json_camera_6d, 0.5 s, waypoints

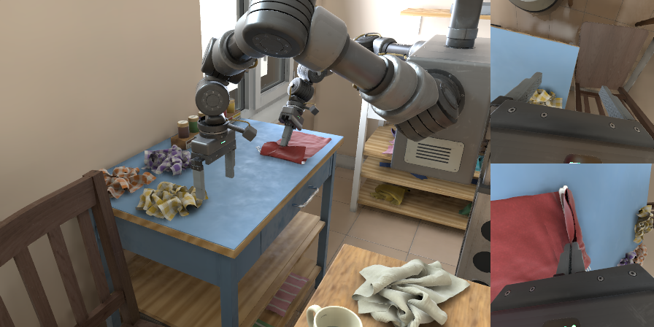R 139 -71 1520, -31 94 -16, -43 -29 -85, 2. L -68 44 992, 1 90 43, -51 37 -78, 110. Base. Camera 1385, -1 -90 -43
{"right": {"position": [0.139, -0.071, 1.520], "rotation": [0.847, 0.190, -0.496, -0.434, -0.289, -0.853], "gripper": 0.002}, "left": {"position": [-0.068, 0.044, 0.992], "rotation": [0.860, 0.212, -0.464, -0.510, 0.371, -0.776], "gripper": 0.110}, "base": [0.000, 0.000, 0.000]}

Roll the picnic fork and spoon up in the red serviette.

{"right": {"position": [0.148, -0.069, 1.536], "rotation": [0.845, 0.189, -0.500, -0.403, -0.387, -0.829], "gripper": 0.001}, "left": {"position": [-0.069, 0.045, 0.991], "rotation": [0.860, 0.213, -0.464, -0.510, 0.371, -0.776], "gripper": 0.110}, "base": [0.000, 0.000, 0.000]}
